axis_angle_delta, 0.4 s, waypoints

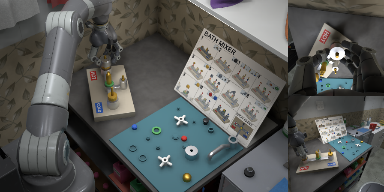R 617 486 119, 4 1 -100, 100 0 4, 42, tips 0 -31 175, 30 24 177, 0 35 179, -30 24 176. Base. Camera -219 -719 1343, 47 53 -71, 75 -66 0

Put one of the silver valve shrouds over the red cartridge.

position: 0.0 0.0 -1.0; gripper: 2.8; thumb: 0.0 0.9 -0.2; index: 0.0 0.0 0.0; middle: 0.0 -1.4 -0.3; ring: 0.0 0.0 0.0
base: 0.0 0.0 0.0
